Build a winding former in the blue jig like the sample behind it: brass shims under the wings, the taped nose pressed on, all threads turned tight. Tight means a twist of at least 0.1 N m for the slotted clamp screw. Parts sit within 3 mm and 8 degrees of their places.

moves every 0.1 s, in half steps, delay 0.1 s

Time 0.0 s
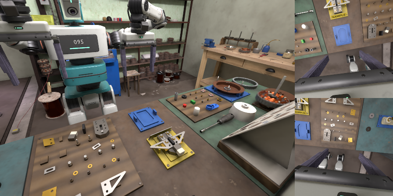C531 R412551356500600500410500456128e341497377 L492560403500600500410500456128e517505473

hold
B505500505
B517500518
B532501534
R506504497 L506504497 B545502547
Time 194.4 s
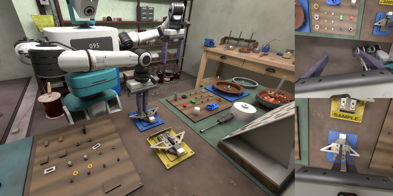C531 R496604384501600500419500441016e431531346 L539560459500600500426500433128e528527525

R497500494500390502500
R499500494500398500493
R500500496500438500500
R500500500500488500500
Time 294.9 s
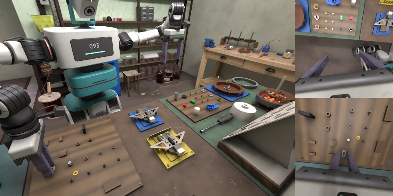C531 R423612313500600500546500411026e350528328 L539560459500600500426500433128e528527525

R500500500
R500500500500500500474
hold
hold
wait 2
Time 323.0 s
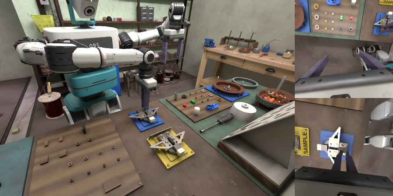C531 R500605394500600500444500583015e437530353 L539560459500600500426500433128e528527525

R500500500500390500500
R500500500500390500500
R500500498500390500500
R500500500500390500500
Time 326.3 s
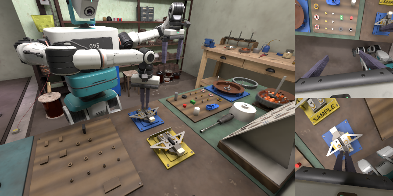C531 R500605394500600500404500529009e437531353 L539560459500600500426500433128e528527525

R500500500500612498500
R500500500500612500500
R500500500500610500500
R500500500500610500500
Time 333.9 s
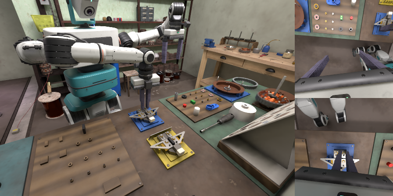C531 R500605394500600500588500548015e437526354 L539560459500600500426500433128e528527525

R500500500500390500500
R500500500500390500500
R500500500500390498500
R500500500500390498500
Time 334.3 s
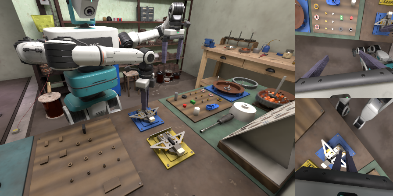C531 R500605394500600500524500597015e437528354 L539560459500600500426500433128e528527525

R500500500500388500500
R500500500498388500500
R500500500500390500500
R500500500500390500500
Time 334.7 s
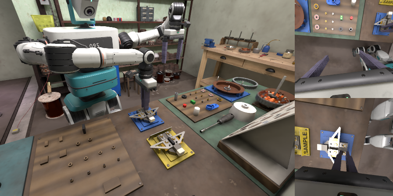C531 R500605394500600500444500583015e437530353 L539560459500600500426500433128e528527525

R500500500500390500500
R500500500500390500500
R500500500500390500500
R500500500500390500500
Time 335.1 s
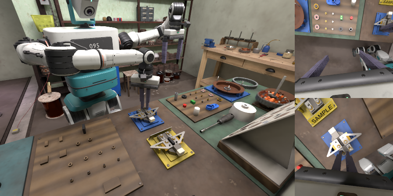C531 R500605394500600500401500514015e437532353 L539560459500600500426500433128e528527525

R500500500500388500500
R500500500500388500500
R500500500498390500500
R500500500498390500500
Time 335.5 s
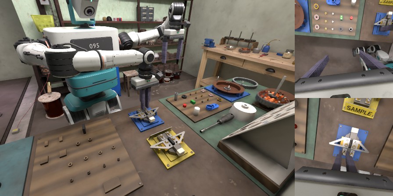C531 R500605394500600500424500435015e437533353 L539560459500600500426500433128e528527525

R500500500500390500500
R500500500500398500500
R500500500500436500500
R500500500500476500500
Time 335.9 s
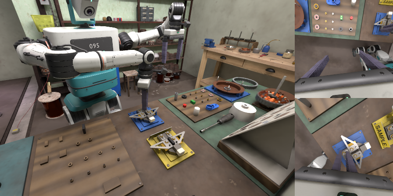C531 R500605394500600500490500401015e437534352 L539560459500600500426500433128e528527525

hold
hold
R500500500500502500493
hold
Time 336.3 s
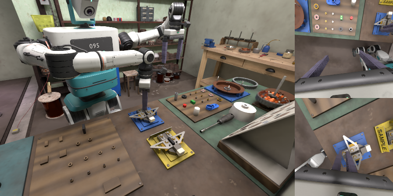C531 R500605394500600500494500400015e437534352 L539560459500600500426500433128e528527525

hold
R500500500500500500497
R500500500500508500500
R500500500500546500500
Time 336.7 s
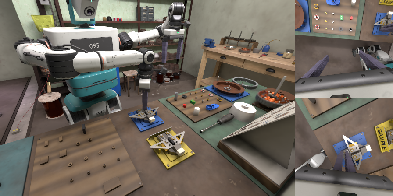C531 R500605394500600500493500400010e437534352 L539560459500600500426500433128e528527525

R500500500500588500500
R500500500500606500500
R500500500500610500500
R500500500500610500500
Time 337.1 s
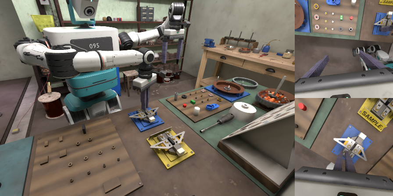C531 R500605394500600500435500424010e437534353 L539560459500600500426500433128e528527525

R500500500500610500500
R500500500500612500500
R500500500500612500500
R500500500502610500500e496488498
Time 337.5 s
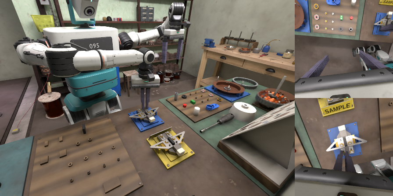C531 R500605394500600500400500498010e437533353 L539560459500600500426500433128e528527525

R500500500502610500500
R500500500500610500500
R500500500498610500500
R500500500500612500500
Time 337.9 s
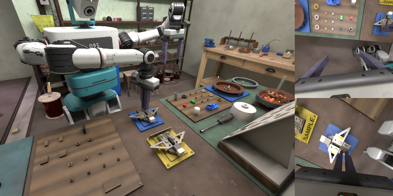C531 R500605394500600500431500573010e437531353 L539560459500600500426500433128e528527525

R500500500500612500500
R500500500500610500500
R500500500500610500500
R500500500500610500500
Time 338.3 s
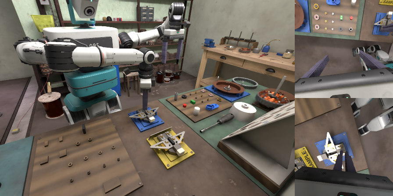C531 R500605394500600500508500600010e437529353 L539560459500600500426500433128e528527525

R500500500500610500500
R500500500500612500500
R500500500500612500500
R500500500500610500500
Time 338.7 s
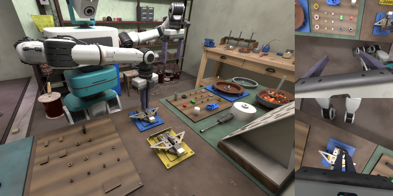C531 R500605394500600500580500560010e437527354 L539560459500600500426500433128e528527525

R500500500500602500506
R500500500500562500500
R500500500500512500500
R500500500500456500500
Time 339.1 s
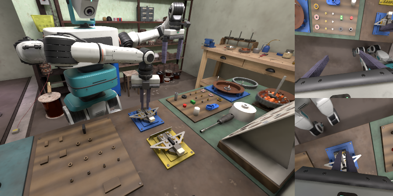C531 R500605394500600500600500507016e437526354 L539560459500600500426500433128e528527525

R500500500500414500500
R500500500500396500500
R500500500500392500500
R500500500498390500500
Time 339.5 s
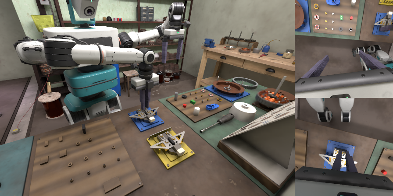C531 R500605394500600500576500564016e437527354 L539560459500600500426500433128e528527525

R500500500498388500500
R500500500500388500500
R500500500502390500500
R500500500500390500500
